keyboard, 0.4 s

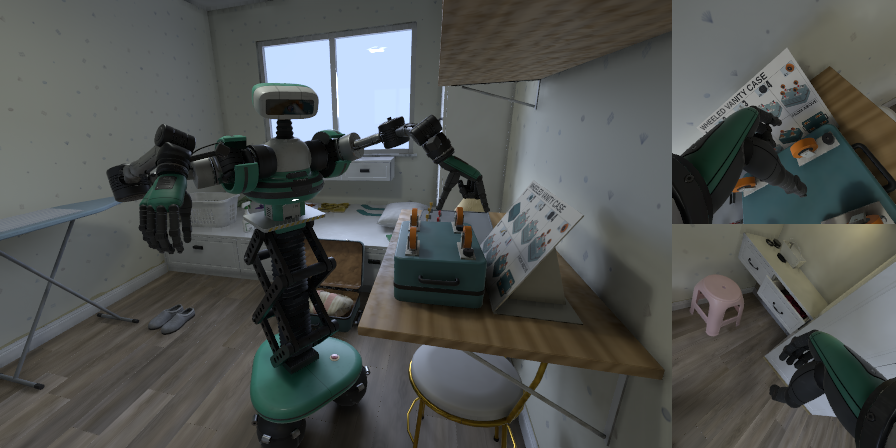R -323 219 613, 1 100 0, 7 0 -100, 42, tips 15 18 125, 21 75 125, 4 76 125, -12 76 122, -28 78 109. L 324 226 817, -1 100 0, -97 -1 26, 71, tips 15 12 123, 15 -104 124, 6 -44 75, -10 -40 66, -21 -39 60. Base. Camera 1336, -1 30 95, 100 4 0

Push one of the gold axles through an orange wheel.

L> d12 r4 w4 x10 thumb 0 -9 2 index 0 7 2
